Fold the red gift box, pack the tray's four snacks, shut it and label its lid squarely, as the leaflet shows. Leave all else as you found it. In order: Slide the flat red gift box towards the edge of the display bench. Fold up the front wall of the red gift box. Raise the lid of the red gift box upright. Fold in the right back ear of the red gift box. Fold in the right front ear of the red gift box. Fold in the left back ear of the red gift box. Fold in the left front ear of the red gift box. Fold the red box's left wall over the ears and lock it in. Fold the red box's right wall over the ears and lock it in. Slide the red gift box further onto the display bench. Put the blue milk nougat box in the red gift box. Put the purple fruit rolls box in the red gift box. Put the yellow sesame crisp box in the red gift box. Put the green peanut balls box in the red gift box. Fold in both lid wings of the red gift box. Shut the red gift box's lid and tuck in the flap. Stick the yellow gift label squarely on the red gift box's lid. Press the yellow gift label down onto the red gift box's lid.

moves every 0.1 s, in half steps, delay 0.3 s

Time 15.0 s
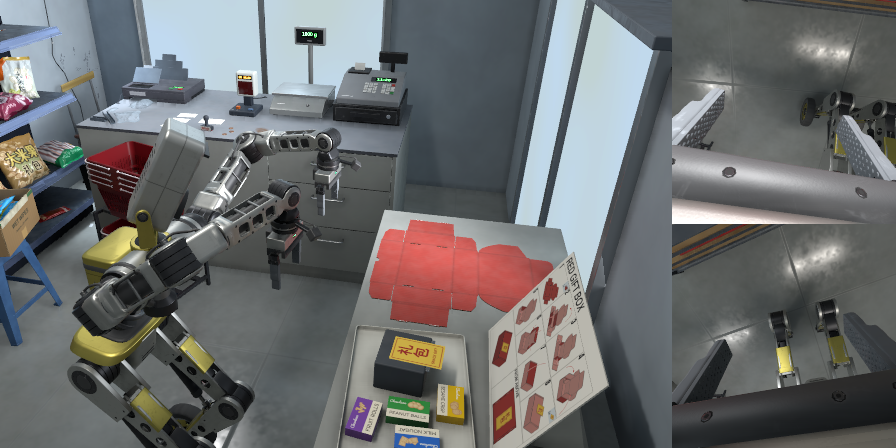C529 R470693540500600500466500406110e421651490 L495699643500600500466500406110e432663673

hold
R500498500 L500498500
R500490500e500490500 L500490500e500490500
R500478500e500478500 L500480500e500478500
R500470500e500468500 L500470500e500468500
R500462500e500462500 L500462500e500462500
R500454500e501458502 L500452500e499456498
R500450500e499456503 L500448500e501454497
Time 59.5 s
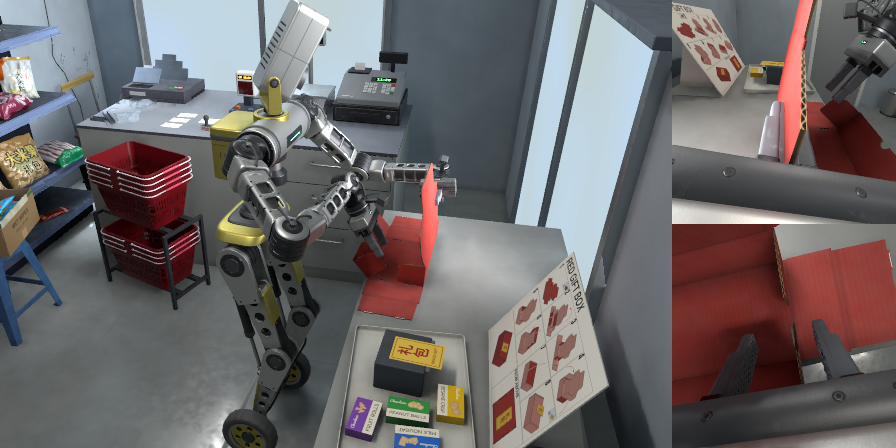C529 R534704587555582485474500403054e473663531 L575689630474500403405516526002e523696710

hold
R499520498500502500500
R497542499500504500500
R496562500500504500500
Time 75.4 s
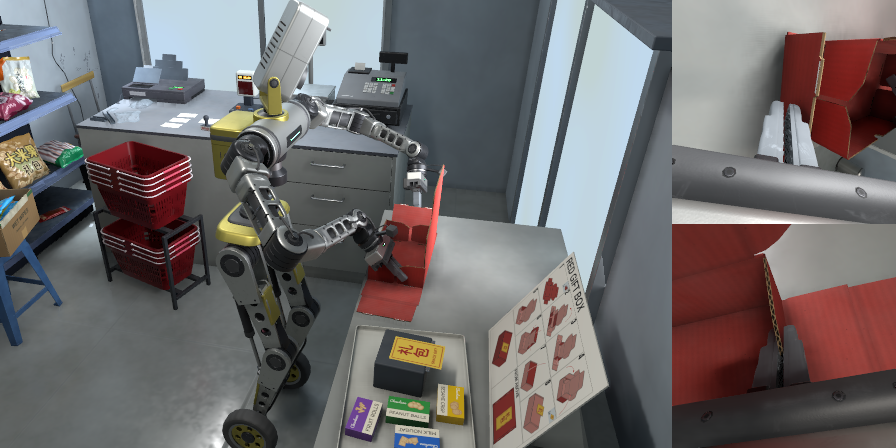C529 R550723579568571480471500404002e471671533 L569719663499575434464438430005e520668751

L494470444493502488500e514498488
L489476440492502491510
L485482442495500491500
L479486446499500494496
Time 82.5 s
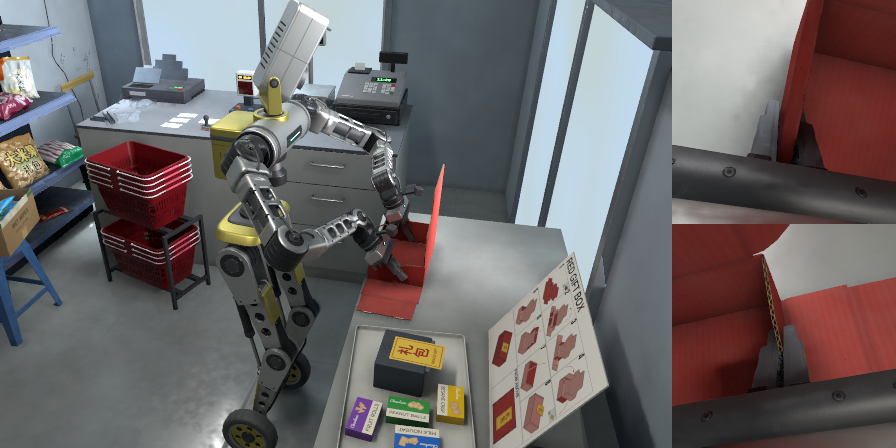C529 R550723580568571480472500404002e471671534 L563726639547587490471504404011e537675717

L506498506508498493500
hold
L504504503500498496500
L502506499495498498500
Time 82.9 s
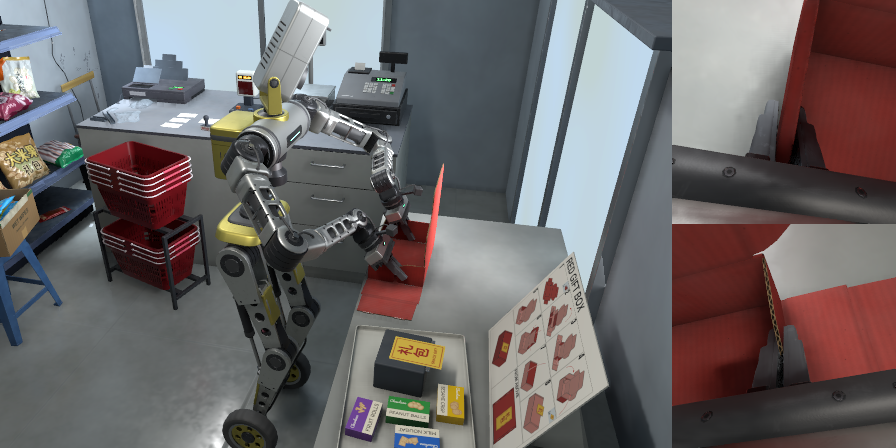C529 R550723580568571481472501404002e471671534 L563725640549587493470509405013e537674716

L502512499495498498500
L500518500
L501524502501500497500
L501534502501500497500
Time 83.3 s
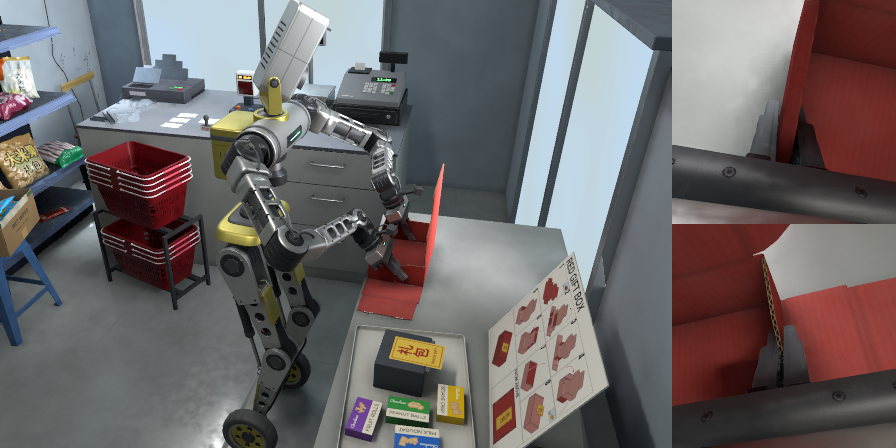C529 R551723580568571480472500404002e471671534 L563726640548587491471506405012e537675717

L499538503
L500540504
hold
hold
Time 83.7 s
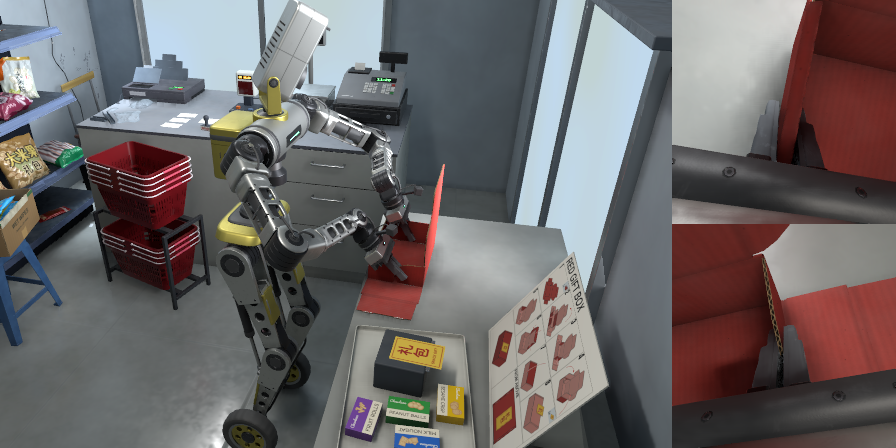C529 R550723580568571480472500404002e472671534 L564726639549587489471504404012e536675717

L501530502
L501520502
L501512502
L501504502
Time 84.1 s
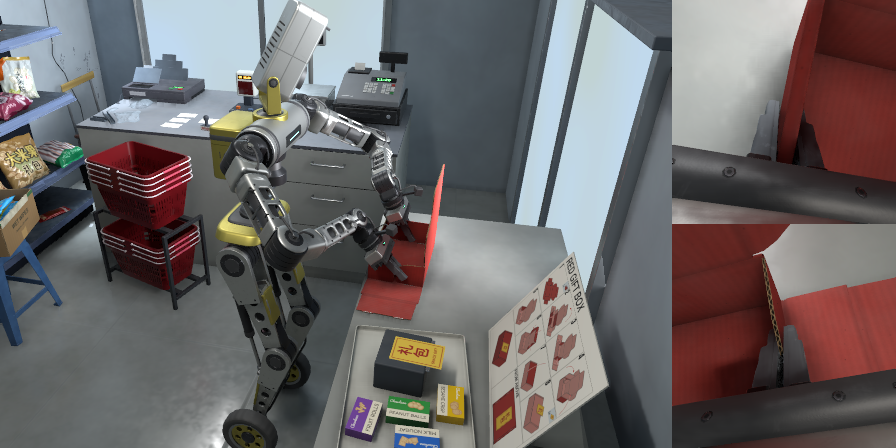C529 R550723580568571480472500404002e472671534 L563727639548587489471504404011e536676717

L502502499
hold
hold
hold
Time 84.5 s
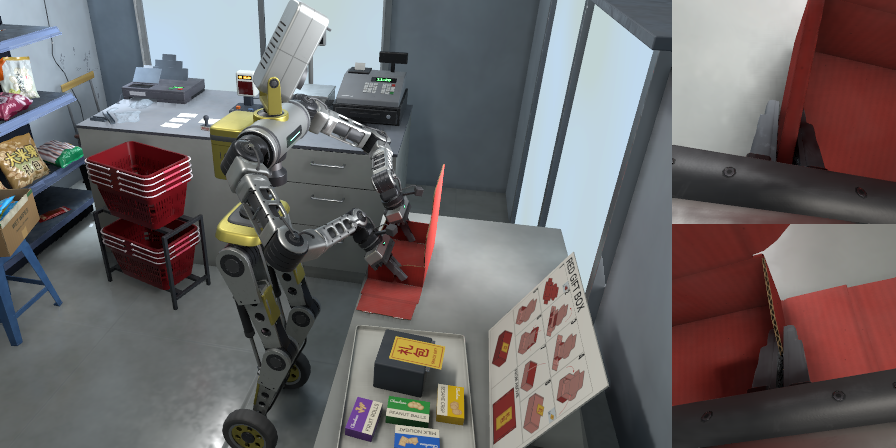C529 R550723580568571480472500404002e472671534 L563726640547588490471504404012e536676717

L501508502
L501510502
L503516501501500493500
L503522501
L503528501501500493500e497506499
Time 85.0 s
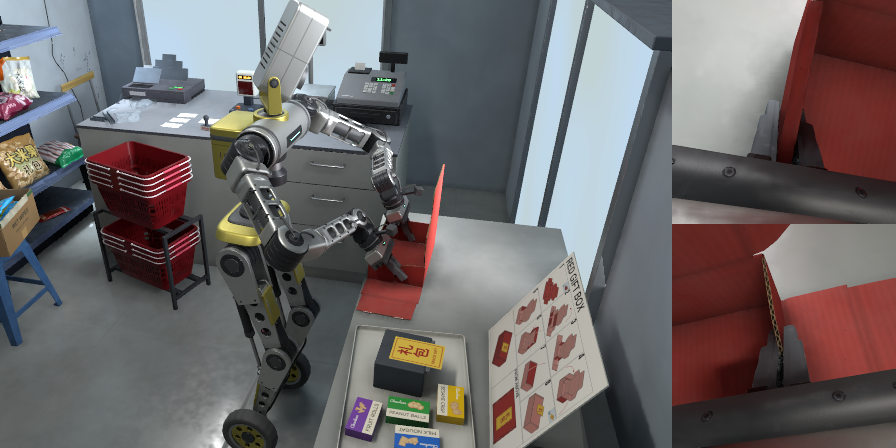C529 R550723580568571480472500404002e472671534 L563726639548587489471504404011e536676717

L504534503501500493500
L504540503501500493500
L502544503502500492500
L502548503
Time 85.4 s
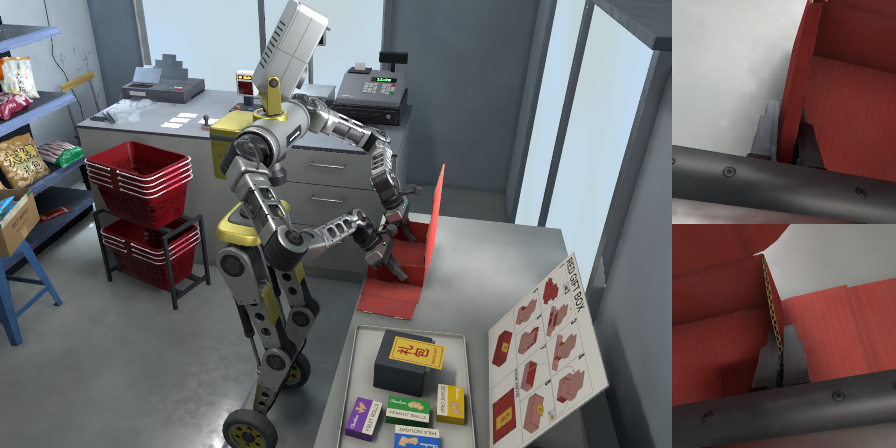C529 R550723580568571480472500404002e472671534 L564726639550586488471504404011e536675718

hold
L502548503501500493500
hold
hold
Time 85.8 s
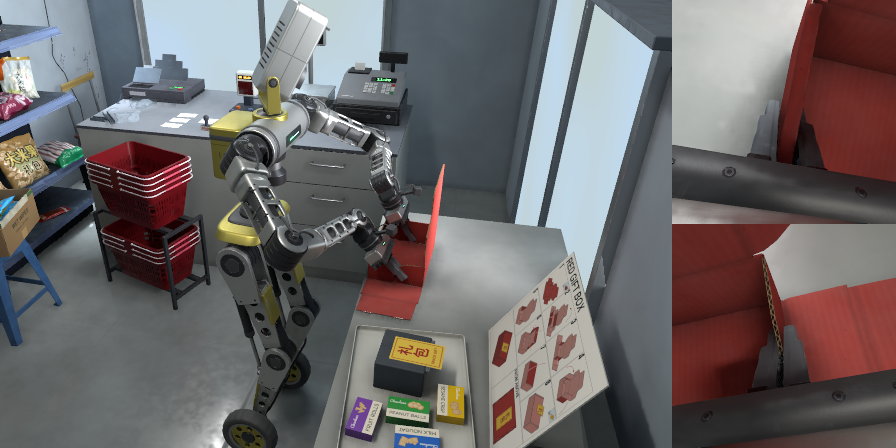C529 R550723580568571480471500404002e472671534 L564726639551585488471504404011e536675718

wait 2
L502540503504500495500
L500530504503500498500
L501518502503500498500
L501504502503500501500
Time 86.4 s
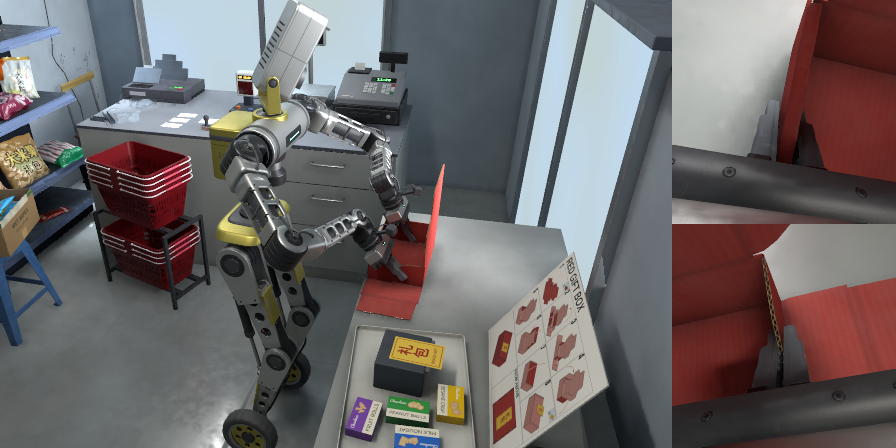C529 R550723580568571480471500404002e472671534 L564726639551585488471503404011e536675718

L498496501504500507500
L497492502508498514500
L495496503510498522500
L492500502510498526500
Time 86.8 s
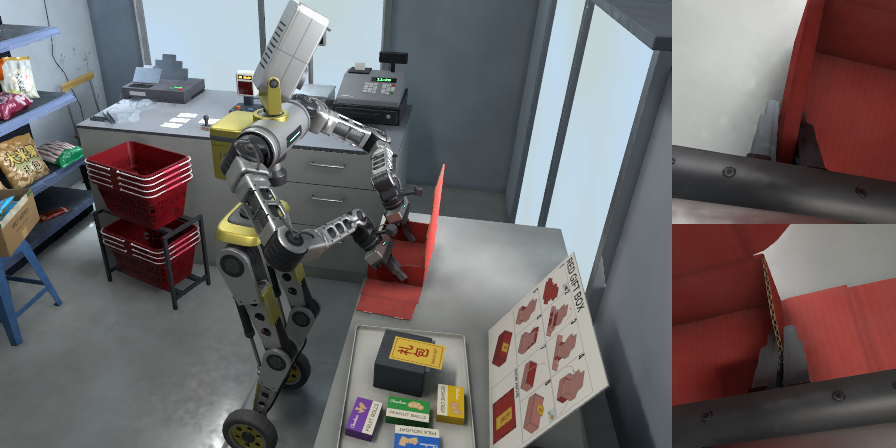C529 R550723580568571480471500404002e471671534 L563727639547588490471504404012e537675717

L490502503510498526500
L490502503509500525500
L497500502506500515500
L498500501
